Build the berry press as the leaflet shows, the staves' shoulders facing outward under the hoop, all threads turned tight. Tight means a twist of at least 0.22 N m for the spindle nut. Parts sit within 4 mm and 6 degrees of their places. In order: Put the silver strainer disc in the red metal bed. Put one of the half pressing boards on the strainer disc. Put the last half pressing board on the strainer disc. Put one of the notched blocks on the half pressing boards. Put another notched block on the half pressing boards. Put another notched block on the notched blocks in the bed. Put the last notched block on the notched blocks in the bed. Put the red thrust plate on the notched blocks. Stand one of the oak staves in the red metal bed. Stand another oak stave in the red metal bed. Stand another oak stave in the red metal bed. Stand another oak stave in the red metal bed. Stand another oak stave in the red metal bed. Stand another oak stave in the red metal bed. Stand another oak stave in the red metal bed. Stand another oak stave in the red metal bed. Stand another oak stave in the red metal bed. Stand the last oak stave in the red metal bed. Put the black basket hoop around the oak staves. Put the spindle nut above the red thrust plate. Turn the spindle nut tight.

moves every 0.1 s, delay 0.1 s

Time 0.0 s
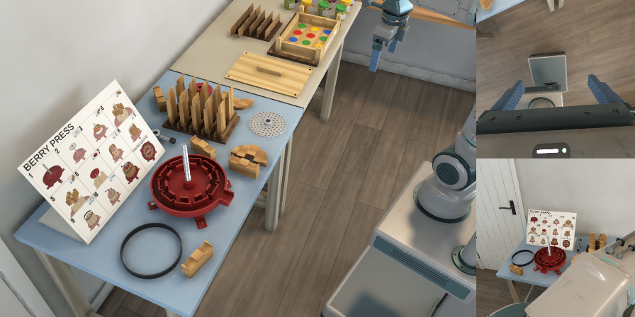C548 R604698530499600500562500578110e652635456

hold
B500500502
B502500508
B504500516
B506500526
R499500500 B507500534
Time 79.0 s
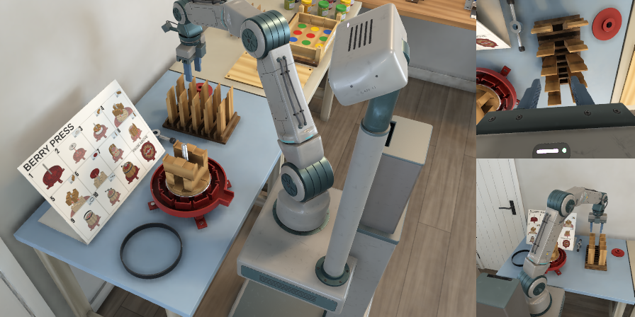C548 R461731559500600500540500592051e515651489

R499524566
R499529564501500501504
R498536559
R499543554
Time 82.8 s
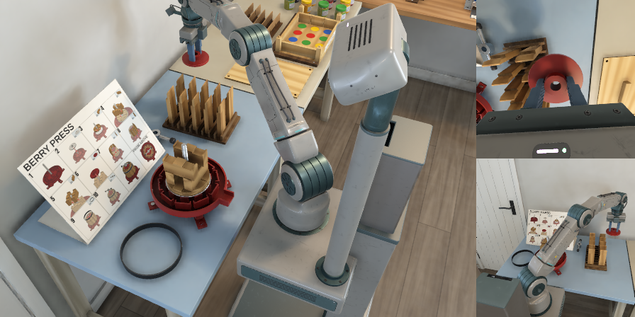C548 R460732584499600501540500592037e507673512

R500482433
R500487432
R500490431500501500500
R499491431
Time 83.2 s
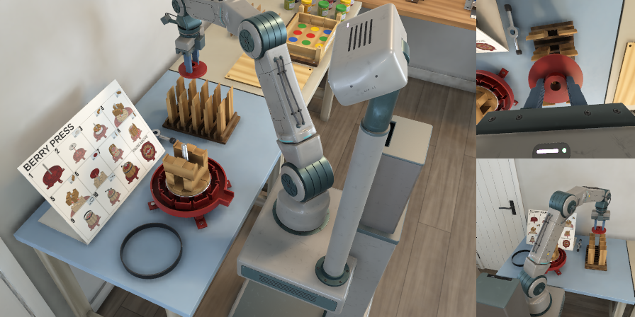C548 R460726557499600501540500592037e514653492

R499491431
R499491432
R499491432
R499491431
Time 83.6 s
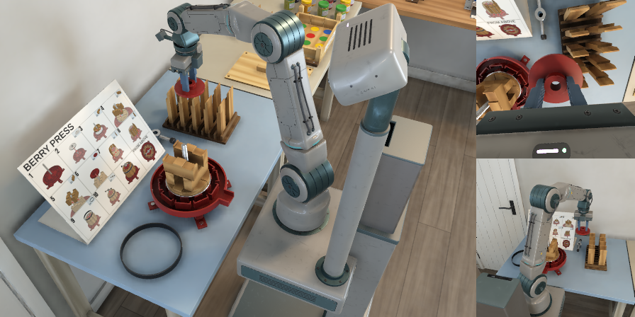C548 R460723529499600501541499591037e522642473

R499492431
R499492432
R499493432
R499493433
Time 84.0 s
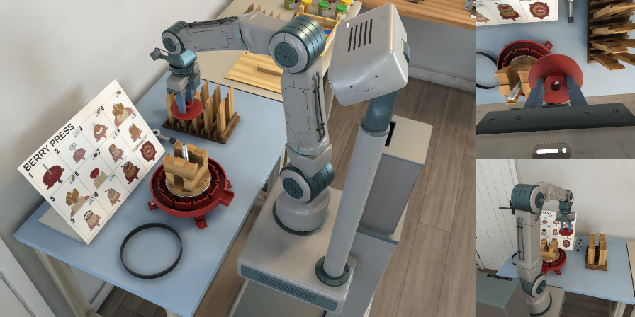C548 R460721501499600501541499591037e531637457

R499495439
R499498448
R499502464
R499504479
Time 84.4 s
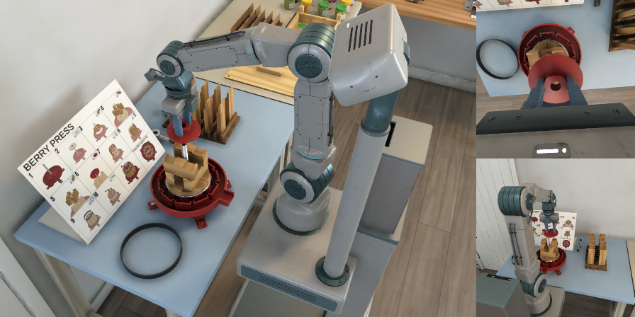C548 R461720477499600501541500591037e539635448

R499503491
hold
R500499500
hold
R500500501
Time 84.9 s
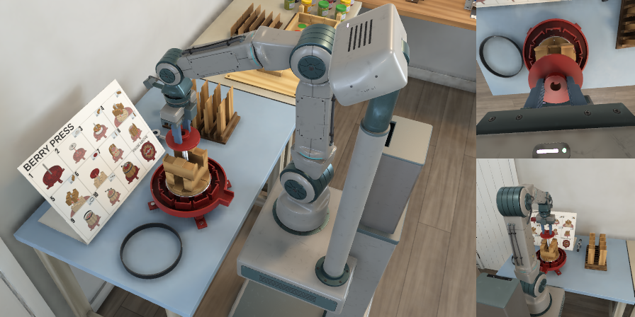C548 R460721474499600500541500591037e540635446

R500505500
R500511500
R500512500
R500509500500500501500
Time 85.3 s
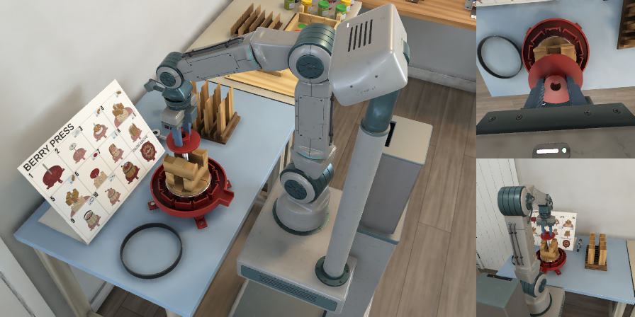C548 R460725474499600500541500591037e539635447

R501507500
R500507500
R500512501
R500518500
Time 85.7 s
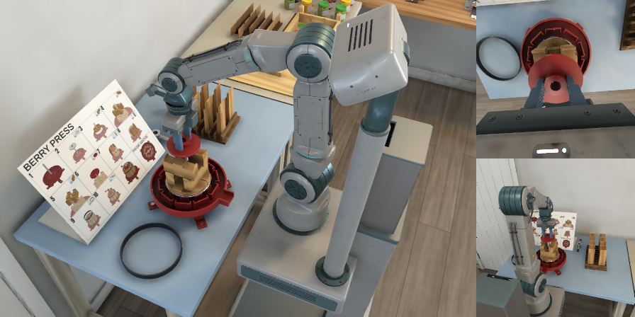C548 R460729474498600500541500591037e538636448

R501519500
R500516500
R500510500
R500505500
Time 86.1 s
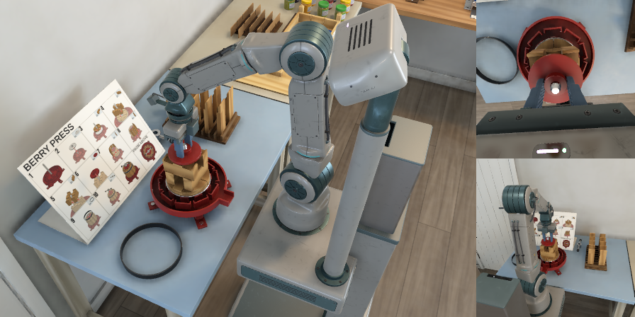C548 R460736474498600500541500591037e535636450

hold
hold
R500502500500500500511
hold
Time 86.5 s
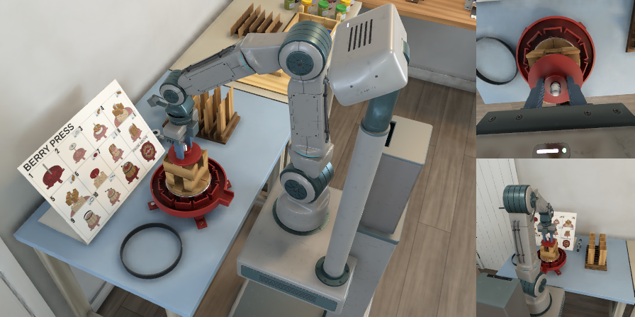C548 R460737474498600500541500591037e534636450

hold
R501501500
R501499500
R500489500
R500477503
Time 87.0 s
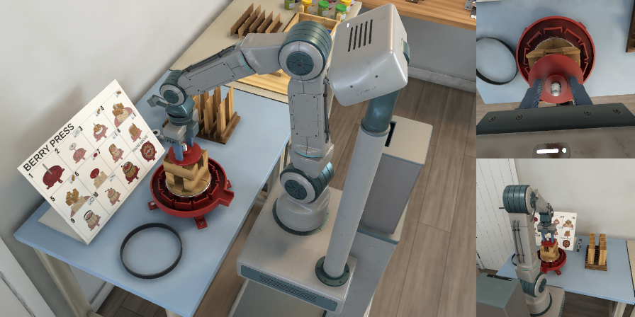C548 R460737474498600501541500591048e534636450

R504467515
R509465529500499500503
R515475547
R518489559500498500500
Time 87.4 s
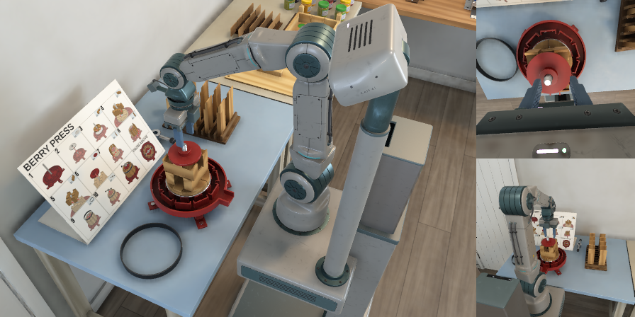C548 R462726480498600501541500591051e538635448

R520502566
R521509567500498499500
R521513566
R520516565500498499503
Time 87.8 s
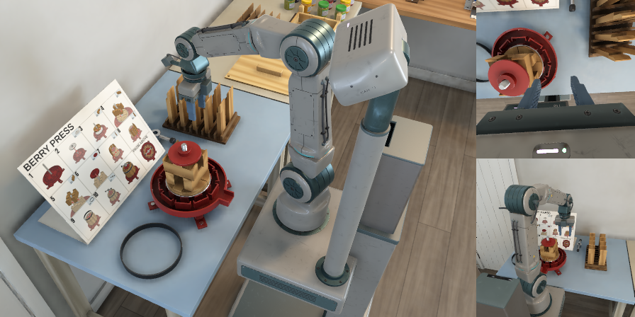C548 R469724505499600500538501592051e535636454

R520520564e485508536
R519524561501499500500e487510539
R517527553501499500500
R513528541
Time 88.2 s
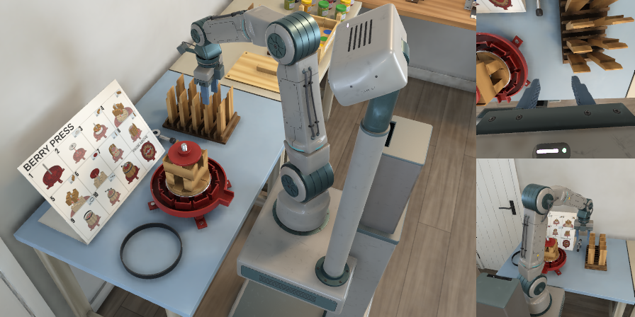C548 R477732531499600500537500593054e529639468

R507526524
R503521511
R501512502
hold
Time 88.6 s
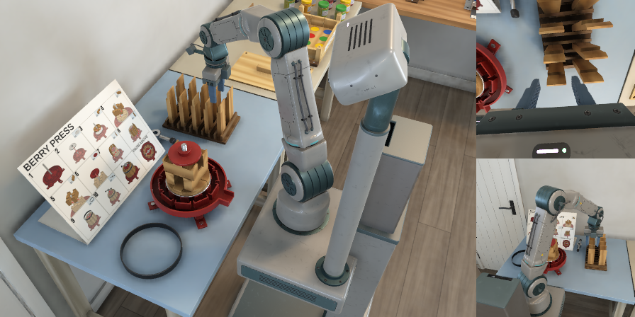C548 R481742543500600500536500593054e525643479

hold
hold
hold
hold
R499510500
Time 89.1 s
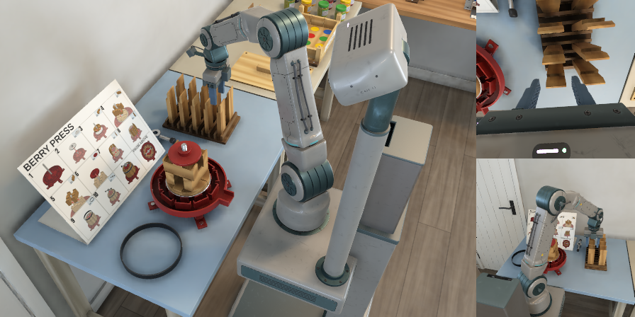C548 R481744543500600501536500593054e524643479

R499520500
R499528500
R500528500
R500525500
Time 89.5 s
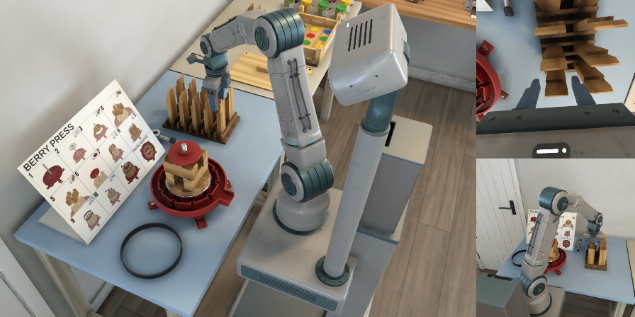C548 R480752543500600500536500593054e523645481

R500520500
R500512500
R500505500500500500460
R500501500500500500460
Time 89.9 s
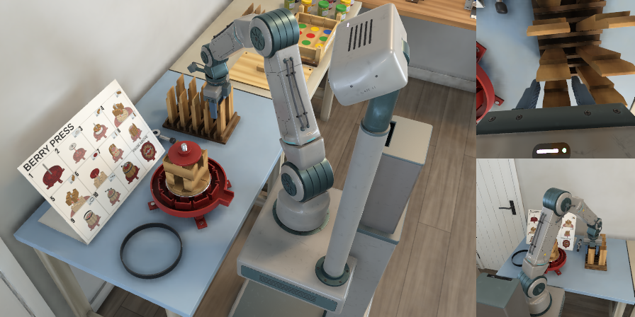C548 R480759543500600501536500593054e520647485

R500500500500500500460
R500500500500500500490
R500498500500500500490
R500488500500500500490
R500475499
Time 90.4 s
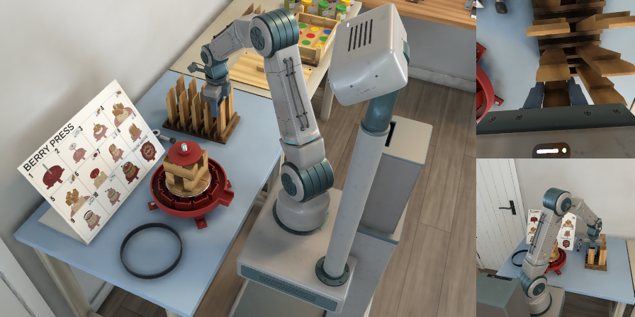C548 R480759543500600500536500593039e520647485

R497459496
R491449490
R478450476
R467460462499501501500
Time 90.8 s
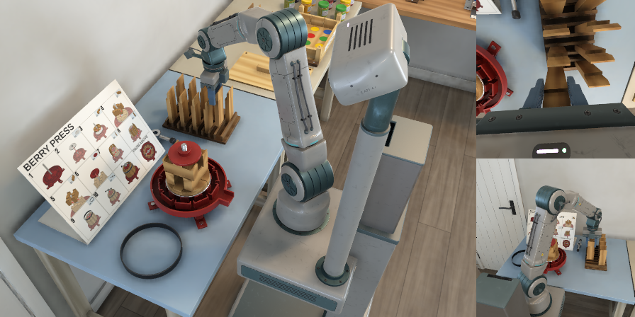C548 R478741540499600501536500593039e524643478

R459472453498501501500
R456481450497502501500
R454488448496502501500
R453492447496502501500
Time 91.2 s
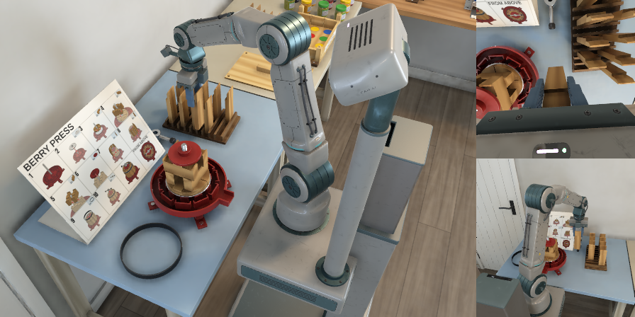C548 R462731521498600498538502592039e524640469

R454495446497501502500
R455497446497501502500
R461498450497501502500
R470501455497501501500
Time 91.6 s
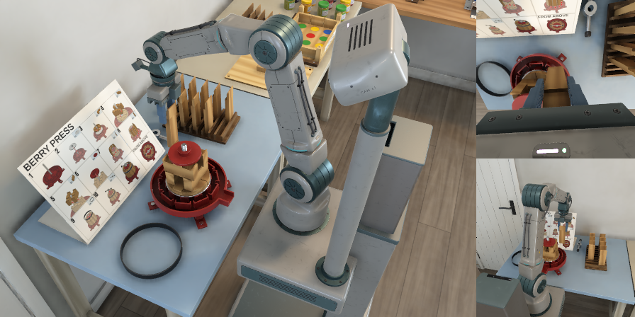C548 R443729499496600494540507592039e520640465

R487509466498501501500
R502516476
R508519488499501501500
R506518495
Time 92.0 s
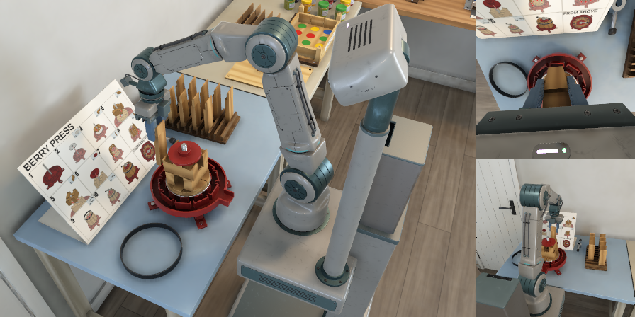C548 R439733486495600492541510591039e518641462

R503512499
hold
hold
hold
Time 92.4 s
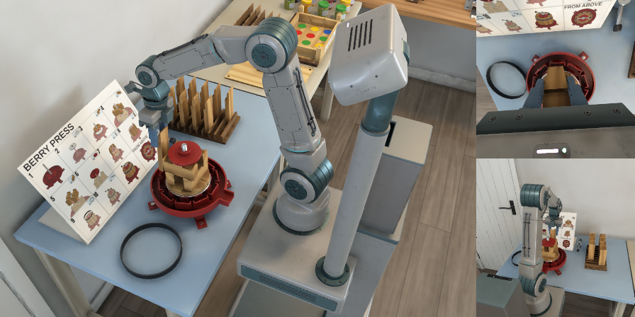C548 R441737485495599491541510591039e517641462

R499506500
R499512500
R500514500
R500510501
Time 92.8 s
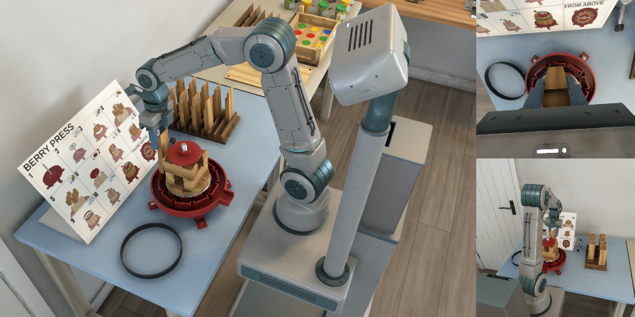C548 R440740485495599491541510591039e516641463

R501506501
R500504501
R501502502
R501502502501500499500
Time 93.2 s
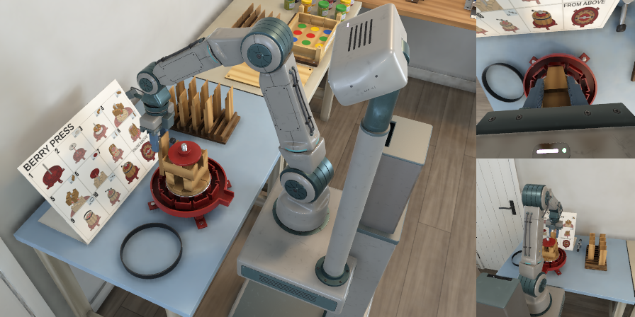C548 R440743485495599491541510591039e515642464

R500503499503500498500
R498506495506500497500
R497509494507500497500
R497512495506500498500
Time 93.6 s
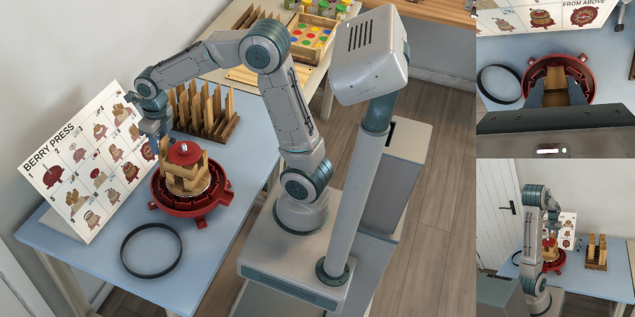C548 R440745484498600496541504591039e514642463

R498512497503500499500
R499511498
R500507500
hold
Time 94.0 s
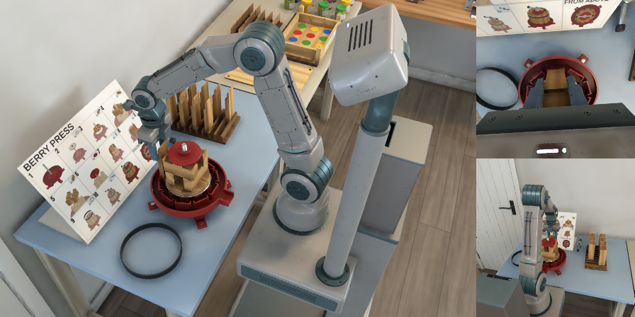C548 R439749483499600500541500591039e511643463

hold
R500500500500500500510
R500500500500500500505
hold
hold
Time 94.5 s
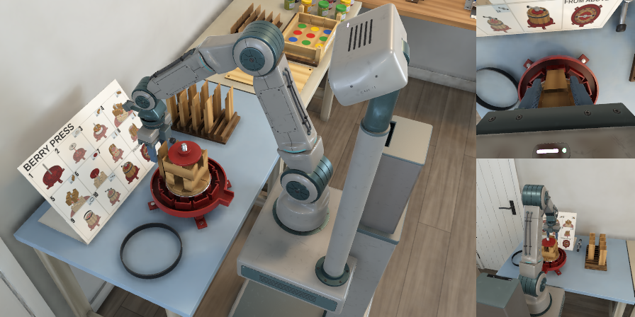C548 R439749483499600500541500591047e511643463

R500498500
R496491502
R492483506
R496480516
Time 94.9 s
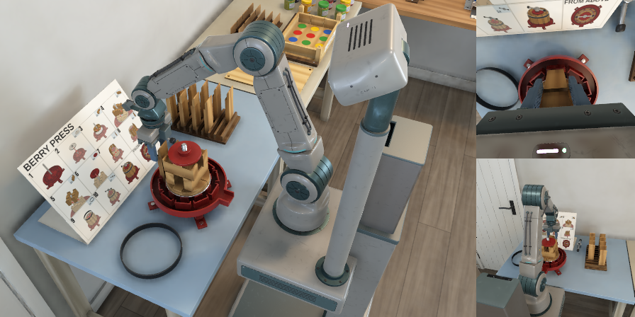C548 R439748484499600500541500591044e511643463

R505483527500500500503
R517488541500499500500
R525492551
R530495557500499500500
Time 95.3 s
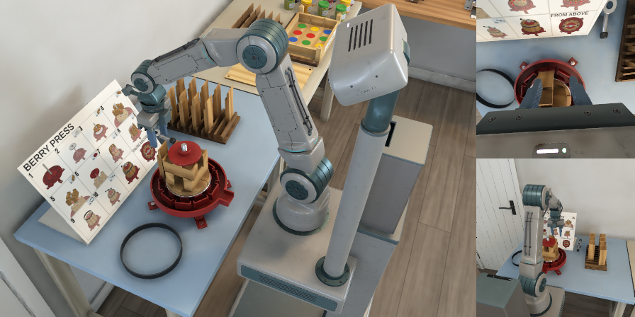C548 R440741494499600500541500591047e513642465

R532497557500498500504
R533499557
R533499557500498500500
R533500557
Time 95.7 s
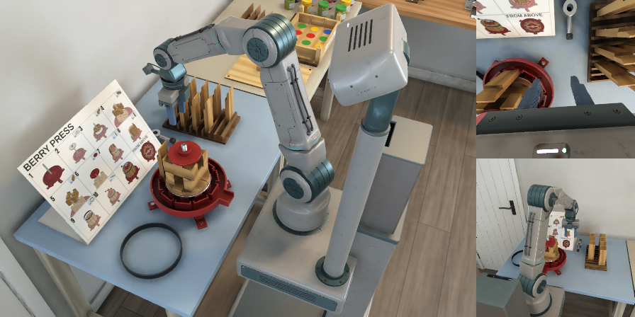C548 R453740517499600500539500592051e517643471

R532501555501499500503
R528502550501499500500e505508524
R523504541
R516508527
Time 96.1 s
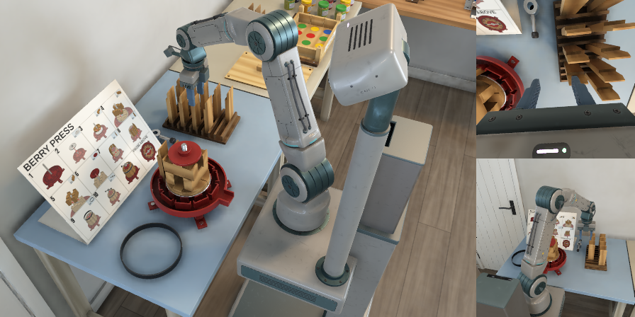C548 R465740539499600500537500593054e519645480

R509510514
R503508505
hold
hold
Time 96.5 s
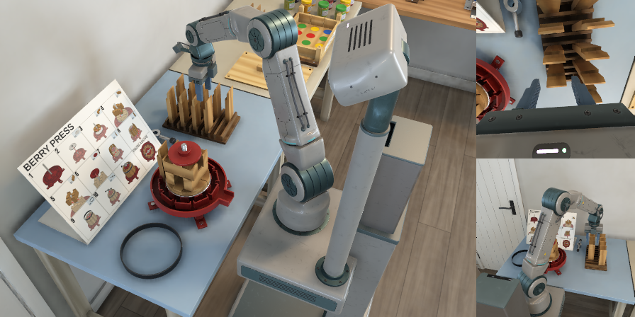C548 R470743547499600500537500593054e519647484

hold
hold
R500509500
R499520500
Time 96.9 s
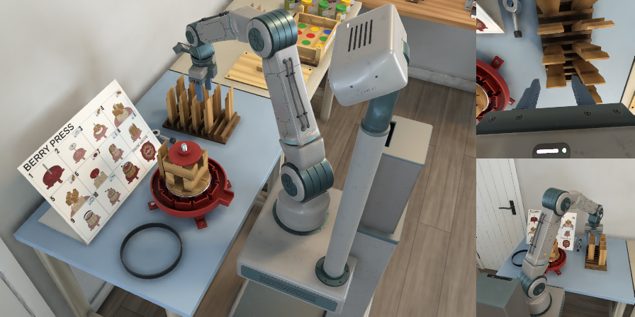C548 R470744547499600501537500593054e519647484

R499528500
R500529500
R500525500
R500520500
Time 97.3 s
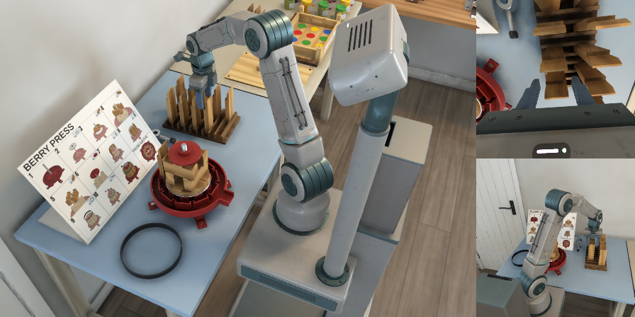C548 R469753547499600501537500593054e517650488

R500512500
R500505500500499500460
R500501500500499500460
R500500500500500500461
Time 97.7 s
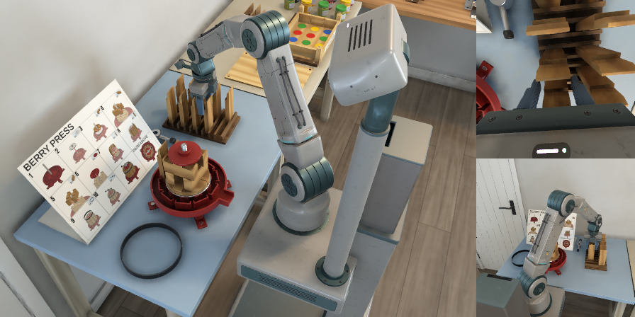C548 R469759547499600501536500593039e515651490

hold
R500498500
R500489500
R500477500
R499459498500498500500
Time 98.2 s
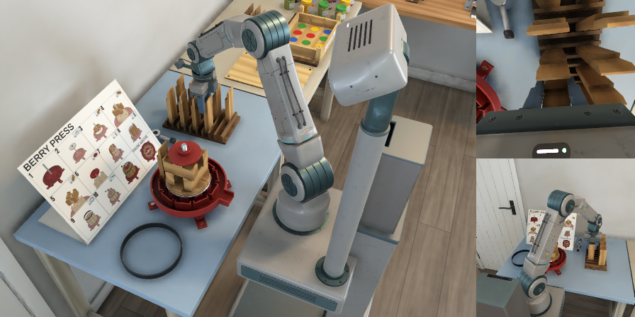C548 R469757547499600501536500593039e516651489

R497446494500497499500
R493441484501495499500
R487444473501494499500
R482450462501493500500
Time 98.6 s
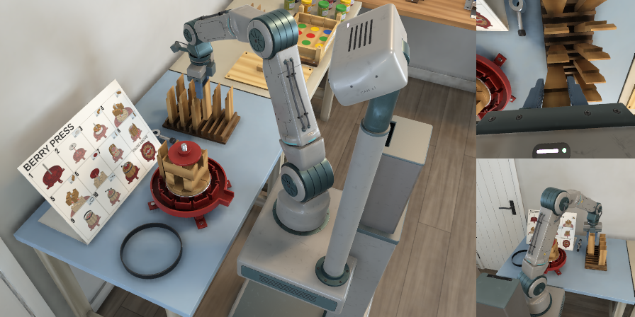C548 R468738544500600501533499595039e520646481

R478457455501492500500
R476465449501492500500
R474471446501492499500
R473476444501491499500
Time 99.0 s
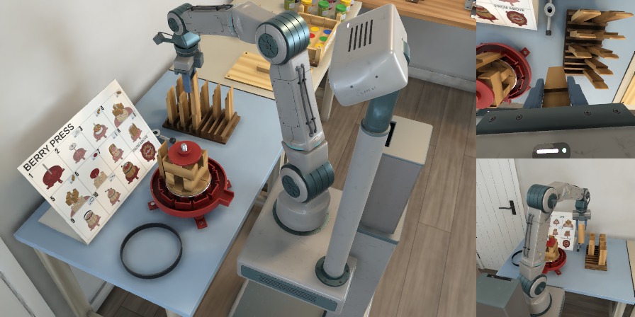C548 R460720527499600503522497597039e524640469

R472479443501491500500
R472480442501491500500
R473481442501491500500
R472483442502491500500
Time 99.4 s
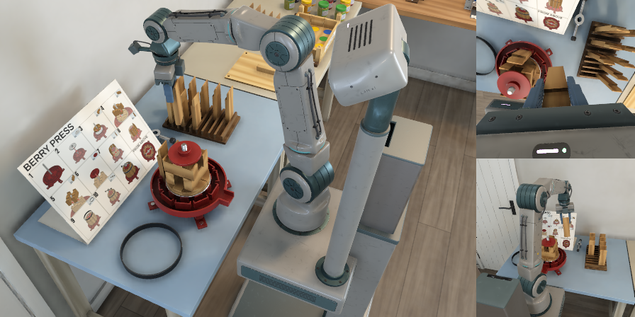C548 R449711503500600505510495599039e526638460

R472487442502491500500
R471493442501491500500
R473500444501491500500
R478514455501492500500
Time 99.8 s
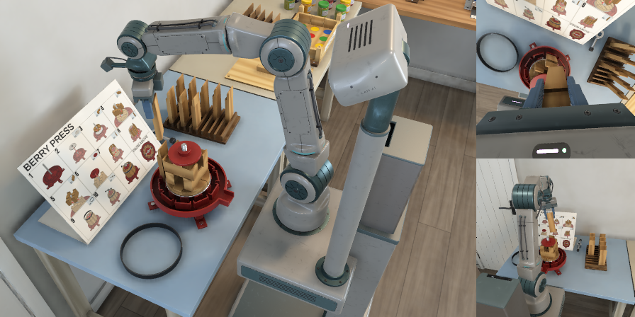C548 R438705479499600508497492600039e524638456

R486529469501494500500
R495546486500494500500
R503555497500493501500
R514552503501494501500
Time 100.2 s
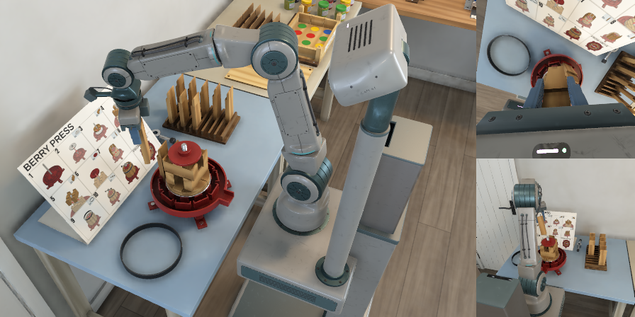C548 R432716465499600509487491599039e518640455

R521542505501496500500
R517529503501497500500
R509521502
R503511501500499500500
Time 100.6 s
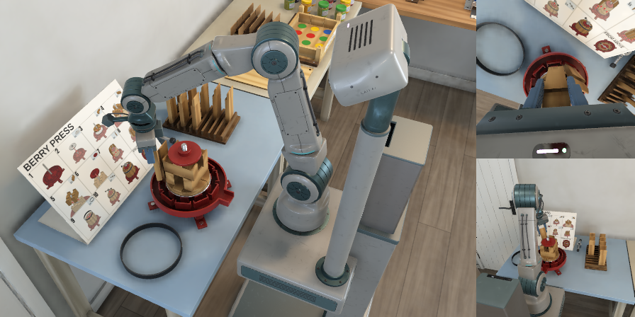C548 R438734467497599510481490598039e519639455

hold
hold
hold
R499506500
